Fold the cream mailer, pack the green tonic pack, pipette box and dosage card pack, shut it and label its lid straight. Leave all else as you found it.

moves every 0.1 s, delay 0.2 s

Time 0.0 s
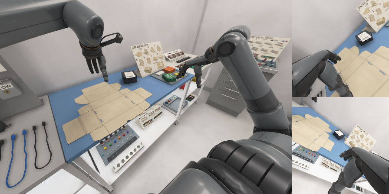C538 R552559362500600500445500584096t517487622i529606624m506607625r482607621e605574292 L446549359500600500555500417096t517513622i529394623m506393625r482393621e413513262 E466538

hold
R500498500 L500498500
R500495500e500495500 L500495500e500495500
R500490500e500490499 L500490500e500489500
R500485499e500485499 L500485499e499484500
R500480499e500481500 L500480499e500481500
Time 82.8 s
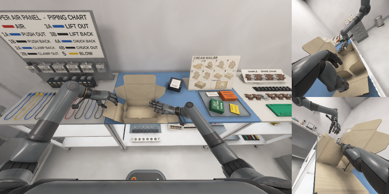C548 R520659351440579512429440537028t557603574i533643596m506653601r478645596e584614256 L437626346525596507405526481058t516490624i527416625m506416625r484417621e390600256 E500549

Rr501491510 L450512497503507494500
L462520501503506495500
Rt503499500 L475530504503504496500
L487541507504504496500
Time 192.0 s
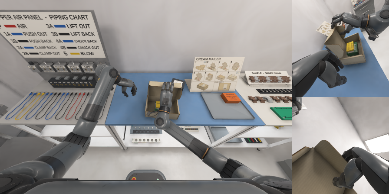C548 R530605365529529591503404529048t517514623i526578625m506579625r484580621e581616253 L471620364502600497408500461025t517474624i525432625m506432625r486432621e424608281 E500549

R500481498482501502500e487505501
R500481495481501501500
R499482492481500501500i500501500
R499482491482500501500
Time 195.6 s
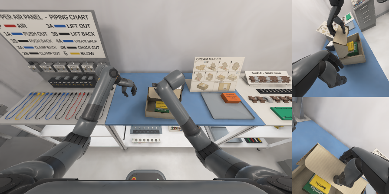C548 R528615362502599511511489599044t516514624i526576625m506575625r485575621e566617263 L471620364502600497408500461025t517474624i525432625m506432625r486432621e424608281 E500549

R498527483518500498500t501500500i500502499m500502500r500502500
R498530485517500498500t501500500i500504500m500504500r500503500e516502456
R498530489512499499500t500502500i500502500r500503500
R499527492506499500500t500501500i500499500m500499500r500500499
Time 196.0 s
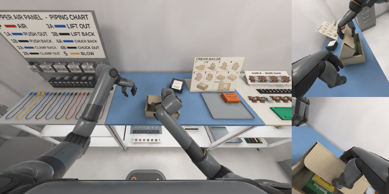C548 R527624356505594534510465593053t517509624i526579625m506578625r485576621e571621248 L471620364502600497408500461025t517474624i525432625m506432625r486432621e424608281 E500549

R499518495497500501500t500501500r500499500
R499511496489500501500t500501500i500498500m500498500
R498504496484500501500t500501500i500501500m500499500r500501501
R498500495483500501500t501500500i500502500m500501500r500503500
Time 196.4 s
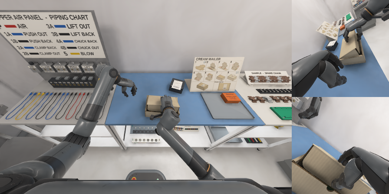C548 R527633352505590543510457590058t517506624i527581625m506581625r485578621e573621238 L471620364502600497408500461025t517474624i525432625m506432625r486432621e424608282 E500549

R498498494482500502500t500499500i500503500m500501500r500504500
R498498495481500502500t500495500i501507500m500505500r499508500
R499500496481500502500t500498500m500506500r499509500
R499504498482500502500m500505499
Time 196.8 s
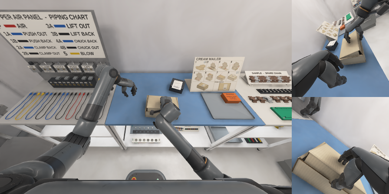C548 R526634348503598520511480597062t517506624i527583625m506585625r484580621e570621244 L471620364502600497408500461025t517474624i525432625m506432625r486432621e424608281 E500549

R500508499483500502500t500502500
R500510500486500501500
R500507500492500500500t500501500m500499500
R500501500498500500500t500496500i500503500m500502501r500504500
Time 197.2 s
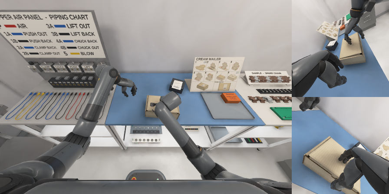C548 R525636346499600490511510599070t517504624i527590625m506591624r484589621e564621254 L471620364501600497408500461025t517474624i525432625m506432625r486432621e424608281 E500549

R500495500502500500500t500492500i501508500m500506501r499507500
R500486502505500499500i501508500
R501480503507500499500i500504500
R501481503507500499500i500499500e506498502
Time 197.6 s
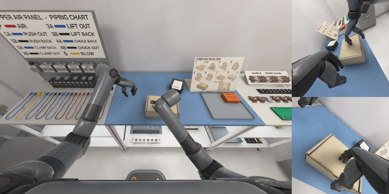C548 R525635346499599489510511599080t517499624i528596625m506595625r483594621e564621255 L471620364501600497408500461025t517474624i525432625m506432625r486432621e424608281 E500549

R500489501504500500500r500501500
R500496500i500499500
hold
hold
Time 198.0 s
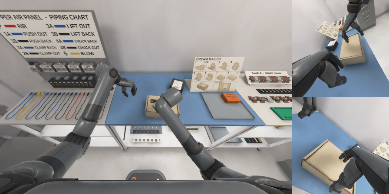C548 R526629347500600496511504599084t517496624i528596625m506597625r483596621e565620256 L471620364502600497408500461025t517474624i525432625m506432625r486432621e424608281 E500549

Ri500501500
Rt500498500i500503500m500501500r501493500
Rt500495499i501506499m500505499r503467492
Rt500492499i501507499m500508500r504448469
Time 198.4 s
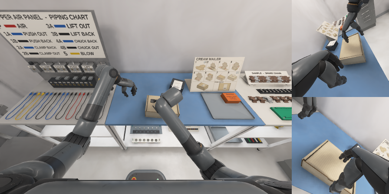C548 R526629347500600496511504599085t517496624i528598625m506597625r483595621e565620256 L471620364502600497408500461025t517474624i525432625m506432625r486432621e424608281 E500549

Rt500493499i501507499m500508500r503457452
Rm500505500r501480458
Rr500496478
Rr500500492
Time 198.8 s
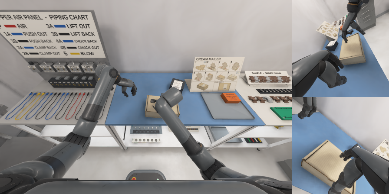C548 R526629347500600496511504599096t516487622i529606624m506606625r487541575e565620255 L471620364502600497408500461025t517474624i525432625m506432625r486432621e424608281 E500549

Rr500500497
R507498507502501500500t500509502i499494501m500495500
R520495519506503499500t500514502i499489501m500489500
R530493528510504498500t500513502i499490500m500488500 L511503499499501501500
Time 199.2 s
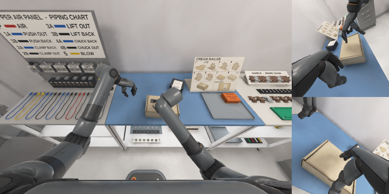C548 R527629349500600498511502599096t517489622i529602625m506605625r487541567e566620256 L471620364502600497408500461025t517474624i525432625m506432625r486432621e424608281 E500549

R534492532511504498500i499493499m500489500 L531510497498503504500
R535492533511504499500i499493499m500488500 L545515496497504506500
R533493532512504499500t500499499i499490500m500488500 L551516495497504506500
R527495529512504498500t500487498i499489500m500488500 L551517494497504505500e517493513
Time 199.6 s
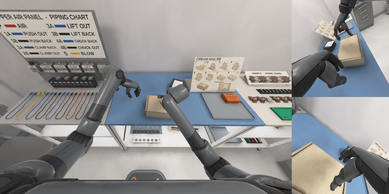C548 R539625361503599510516489598072t517503626i528591625m506592625r487540567e570619257 L479623363498600495407496464025t517474624i525432625m506432625r486432621e427608282 E500549

R518498524512504497500i499489500m500488500 L548518494498504505500e514491514
R512500522512504497500t500500499i500501500m500500499 L540520495498502504500e509490512
R509501521512503497500t500517501i500498499m500498499r500500498 L530523497499501501500e505493508
R508502520512503497500t500505500i500495500m500497500r500499500 L518522499e498496504
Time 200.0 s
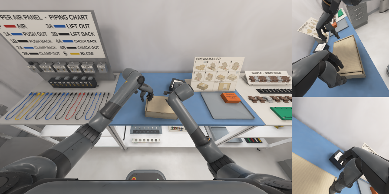C548 R549624373507596527522472594068t517492623i526578625m506576625r487540567e573617259 L500631360489599491406486470025t517474624i525432625m506432625r486432621e434604288 E500549

R507504518512504497500t500504500i500495500 L508519499e495498501
R506506515511505497500t500506499i500496500r500500501 L497512499e493501498
R505507512511505497500t500510500 L487506499
R505508512511505497500t500510500m500499500 L474506500m500499501
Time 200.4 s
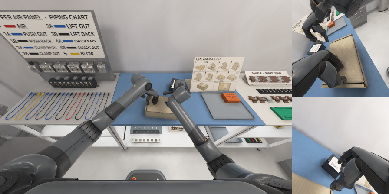C548 R553625382513589543525455586055t517503624i526575625m506574625r487540567e572617259 L507639359489599491406486470024t517474624i525432624m506433624r486432621e435602291 E500549

R504509512510505496500t500511500 L462506501m500499501
R503509512510505496500t501509499i500495499m500495499r500500499 L454506501
R502509511510505496500t500501500i500499500m500499500r500500499 L452506500
R502507508508504497500t500501500 L453506500
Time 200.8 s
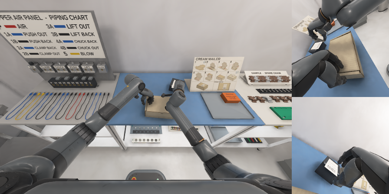C548 R556628388522581555529441575040t517517624i526573625m506573625r487540567e569618260 L497639360490599492405488470025t517474624i525432625m506433624r485431621e429603289 E500549

R501504505t500501500i500503500m500503500r500500501 L454506500m500498501
R500501502m500502500 L459506500
Rt500502500i500501500m500501500 L469506500m500498502
L480506500r500502499
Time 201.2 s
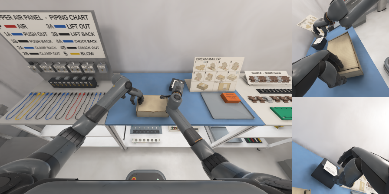C548 R557630391527574561530433568037t517519624i526573624m506573624r487540567e568618261 L479639360490599492405488470026t517474624i526431625m506432624r485431621e418604284 E500549

L489506500
L491498501499500502500i500501501
L486485504499501502500
L479475510500504501500i500501500r500503499
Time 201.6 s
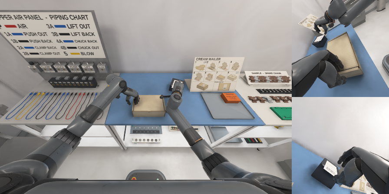C548 R557630391527575561530433568037t517520624i526573624m506573624r487540567e568618261 L473639360490599492405488470025t517474624i525432625m506433625r485431621e415603282 E500549

L474474516500508500500i500500499m500501499r500501500
L477482515499508500500r500499500
L489491508m500501499
L498498502
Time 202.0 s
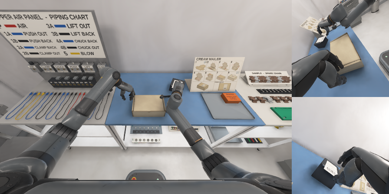C548 R557629391527575561530433568037t517520624i526573624m506573624r487540567e568618261 L463629366488599492403486479025t517474624i525433624m506431625r486433620e412596288 E500549

L501500500
hold
hold
hold
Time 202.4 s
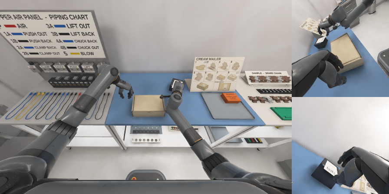C548 R557630391527575561530433568037t517520624i526573624m506573624r487540567e568618260 L462629366488599492403486480025t517474624i525432624m506432625r485432620e412596288 E500549

R500499499 L500500500
R500499499
hold
hold
R503504507501499499500
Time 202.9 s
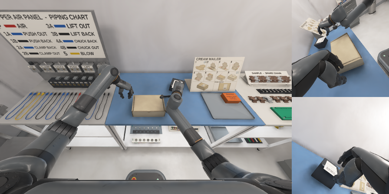C548 R557629391527575561530433568037t517520624i526573624m506573624r487540567e568618260 L462629366488599492403486480025t517474624i525432624m506432625r485432620e412596288 E500549

R507508515502497499500
R508511517503496499500
R507513515
R505516511502498499500
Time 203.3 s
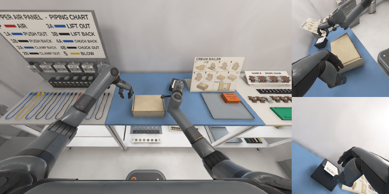C548 R559632396526573564527431568037t517520624i526573624m506573624r487540567e570617263 L462629366488599492403486480025t517474624i525432624m506432625r485432620e412596288 E500549

R504517509
R504513510501500500500
R505508512
R503503508
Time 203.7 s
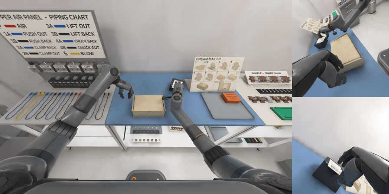C548 R562639401526571566525429566037t517520624i526573624m506573624r487540567e570615268 L462629366488599492403486480025t517474624i525432624m506432625r485432620e412596288 E500549

hold
hold
Rt500503500i500498500m500498500
R500500500t500505500i500496500m500495500
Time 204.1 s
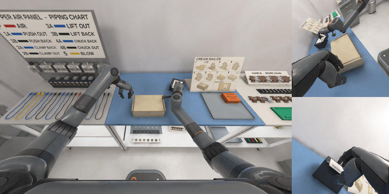C548 R562640403526571566525430566037t517520624i526573624m506573624r487540567e570614270 L462629366488599492403486480025t517474624i525432624m506432625r485432620e412596288 E500549

Rt500505500i500496500
R500500500t500505500i500496500m500495500
Rt500504500i500496500m500495500
Rt500504500i500496500m500495500
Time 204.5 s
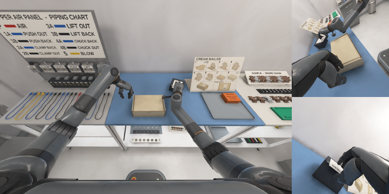C548 R562640403526571566525430566026t517526624i526569624m506568624r487540567e570614270 L462629366488599492403486480025t517474624i525432624m506432625r485432620e412596288 E500549

Rt500504500i500496500m500495500
Rt499504500i500496500m500495500
Rt499504500i500496500m500495500
Rt500505500i500496500m500495500
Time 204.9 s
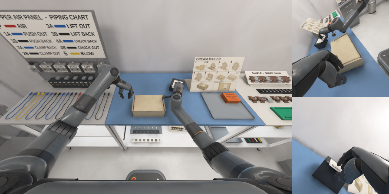C548 R562640403526571566525429566017t517530624i525565624m506563624r487540567e570614270 L462629366488599492403486480025t517474624i525432624m506432625r485432620e412596288 E500549

Rt500505500i500496500m500495500
Rt500505500i500496500m500495500
Rt500505500i500495500m500495500
Rt500500499i500495500m500500499
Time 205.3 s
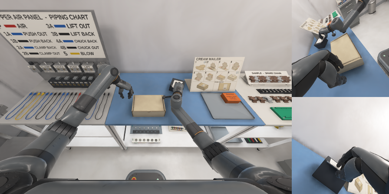C548 R562640403526571566525429566005t517536624i525559625m506556625r487540567e570614270 L462629366488599492403486480025t517474624i525432624m506432625r485432620e412596288 E500549

Rt500500499i500495500m500500499
Rt500503499i500498500m500498499
Rt501510498i500498499m500495499r500500499
Rt502516496i500496498m500493498r500500497
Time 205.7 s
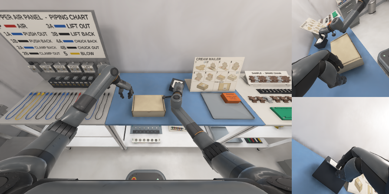C548 R562640403526571566525429566004t516535624i524555625m506556624r487540567e570614270 L462629366488599492403486480025t517474624i525432624m506432625r485432620e412596288 E500549

Rt502519494i500494497m500491496
Rt502516495i499492497m500489495r500500497
Rt502513495m500489494r500500497
Rr500500497
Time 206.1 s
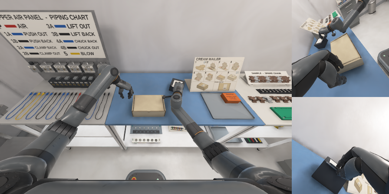C548 R562639403526570566525429566000t516541623i524556625m506556626r487540564e570614270 L462628366488599492403486480025t517474624i525432624m506432625r485432620e412596289 E500549

Rm500489494r500500497
R500502500r500500497
R500495499
R499486497r500501497
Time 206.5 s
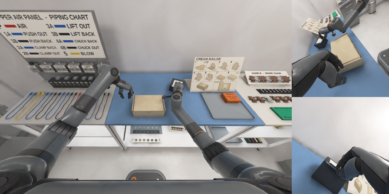C548 R562639403526570566525429566000t516540623i524555625m506556625r487540560e570614270 L462629366488599492403486480025t517474624i525432624m506432625r485432620e412596288 E500549

R496472492e503503492
R494459488
R495453488i499493497m500494497r500501499
R494456489500500500500
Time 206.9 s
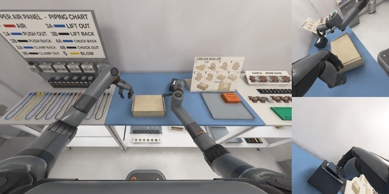C548 R561627400525571566525429566000t517541623i524555624m506552623r487541557e571615267 L462629366488599492403486480025t517474624i525432624m506432625r485432620e412596288 E500549

R482473484500497500500
R468490476500494500500
R461497470500492500500e499507479
R460497469501492500500e500506480
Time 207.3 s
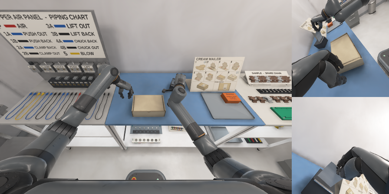C548 R553615392522571567522430568000t517541623i524555624m506552623r487542557e570617261 L462629366488599491403486480025t517474624i525432624m506432625r485432620e412596288 E500549

R460498470501492500500
R460498470500492500500
R460498470499492500500
R460498470500492500500
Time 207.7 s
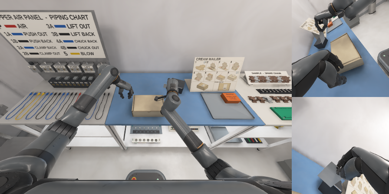C548 R535614379514571570513429569000t517541623i524555624m506552623r487542557e569620253 L462629366488599492403486480025t517474624i525432624m506432625r485432620e412596288 E500549

R461498470500492500500e498503486
R462498471500491500500
R464498473500492500500
R468499476500493500500
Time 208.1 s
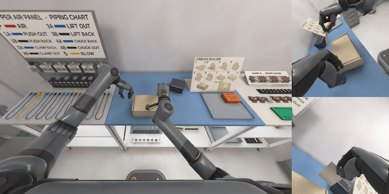C548 R519613367507571571506429570000t517541623i524555624m506552623r487542557e567622248 L462629366488599492403486480025t517474624i525432624m506432625r485432620e412596288 E500549

R481499486
hold
R500500500
hold
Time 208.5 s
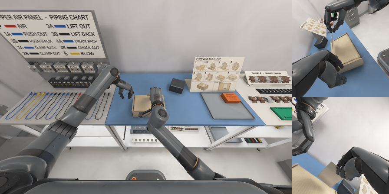C548 R508613359501570571500429570000t517541623i524555624m506552623r487542557e565622244 L462629366488599492403486480025t517474624i525432624m506432625r485432620e412596288 E500549

R500500500499499500500
R499503501500498498500
R499506502500496496500
R500508503500495496500t502510496i499492496r500501500
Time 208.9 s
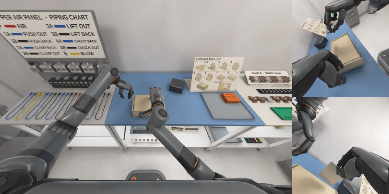C548 R508613359500571571499429571000t517541623i524555624m506552623r487542557e565622244 L462629366488599492403486480025t517474624i525432624m506432625r485432620e412596288 E500549

R500509503500495496500 L504500500
R500514500 L521502501500498500500
R500520497500499499500 L541504502501496500500
R500523492e505500490 L551505502501495500500
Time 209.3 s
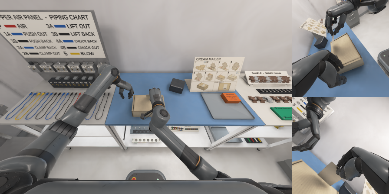C548 R508618360500571571490430570000t517541623i524554624m506552623r486543557e569622244 L466629366488599491403486479025t517474624i525432624m506432625r485432620e414596289 E500549

R501523488 L554506502500495500500
R501522486 L553507502500495500500
R500523486 L549508501500496500500
R499522488 L543511499
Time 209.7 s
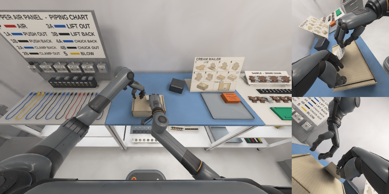C548 R508627357500571571490430570000t517541622i524554624m506552623r486543557e570622241 L486631367488599491405486473025t517474624i525432624m506432625r485432620e422597292 E500549

R500520491 L534515499
R500513495 L520517499
L508514499
L502508499
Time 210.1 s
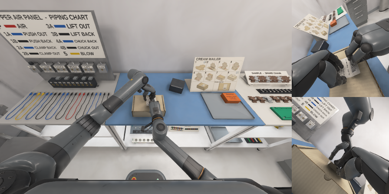C548 R508636352500571571490430570000t517541623i524554623m506552623r486543557e571621235 L503637367488599490406486470025t517474624i525432624m506432625r485432620e434597295 E500549

hold
Li500498501m500496502
L498505499i500497501
Lm500495502
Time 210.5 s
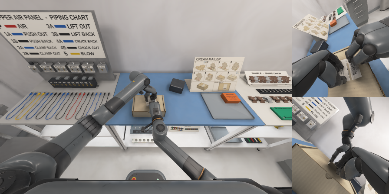C548 R508636352501571571490430570000t517541623i524554623m506552623r486543557e571621236 L505639367489599491406487470023t517474624i525434624m506435623r485432620e436598295 E500549

Li500496501m500495502
R500500501 Lm500494502
R500500502
Li500496501m500494502
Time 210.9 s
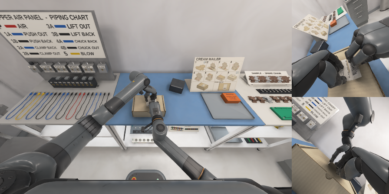C548 R508636352500571571490430570000t517541623i524554623m506552623r486543557e571621236 L505639367489599491406487470023t517474624i525433624m506434624r485432620e436598295 E500549

Lm500494503
Li500496501m500493503
hold
Rt500506499i500496499m500497499 L499506500i500496501
Rt500501500i500499500m500499500 Lm500493503
Rt500499500i500501500m500501500 Lm500492503
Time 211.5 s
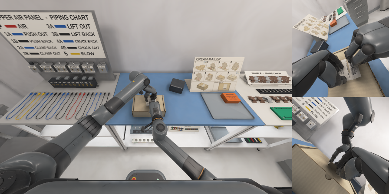C548 R508636353500571571490430570000t517541623i524554623m506552623r486543557e571622236 L505639367489599492406487470024t517474624i525433625m506433624r485432620e436598295 E500549

Rt500498500i500502500m500502500 Li500495501
Rt500498500i500503500m500503500
Rt500497500i500503500m500503500 Lm500491503
Rt500492500i501506500m500508500r500499504
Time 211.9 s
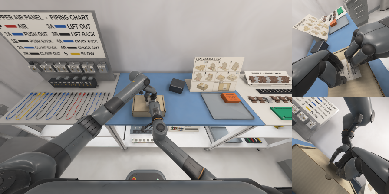C548 R508636353500571571490430570000t516539623i524556624m506554624r486543557e571622236 L505639367489599492406487470024t517474624i525433625m506433624r485432620e436598295 E500549

Rt501490500m500508501r500499505
Rt500491500i500505501r500499505
Rt500493500r500499505 Lm500490504
Rm500501500r500499504
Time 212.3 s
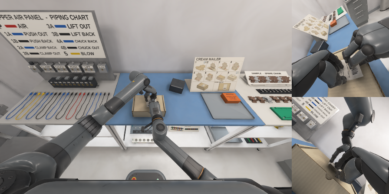C548 R508636353501570571490430570014t517531623i525562624m506562624r487542561e571622236 L505639367489599491406487470025t517474624i525432625m506433624r485432620e436598295 E500549

Rt500494501m500501500r500499504
hold
Lm500489504
R501501495t499495501 L499506505
R501501486 L500506513
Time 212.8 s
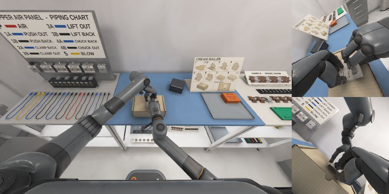C548 R508636353500570571490429570018t517529623i525564625m506564625r487540566e571622236 L505639367489599492406487470025t517474624i525432625m506433624r485432620e436598295 E500549

R501498475t499495501 L500506514
R501495467t499495501 Lm500489503
R508491468499499501500t499488501i501507500m500506500e517492475 L497507496i500498500m500489503
R521490478497495502500t500488500i501512500m500512500 L497507484
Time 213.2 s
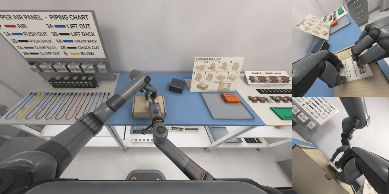C548 R508636348500570571490429570018t517529623i525564625m506564625r487540567e572621231 L505638370489599491405487470026t517474624i526430625m506432625r485432620e438595297 E500549

R536489490494491503500t500487500i502516500m500516500 L498508476i500501500
R548487497492489504500t500487499i502517500m500517500 L499509473i500503500
R553485501492488503500t500487500i502516500m500516500e561459499 L499509472m500495502
R553484505492488500500e564447509 L498509471m500496502
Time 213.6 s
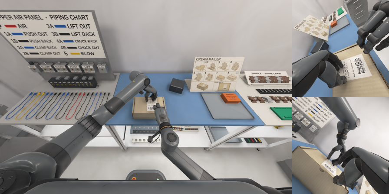C548 R517631337493574567486432572044t517515624i526575625m506575625r487540567e585615222 L505638366490599493406488470029t517474624i526429625m506428625r485432620e435599294 E500549

R551485508492489498500e557440513 L497508472m500497502
R547486508493489497500 L497508473m500498502
R534490506495492498500 L497499478m500499502
R515495503 L496483486
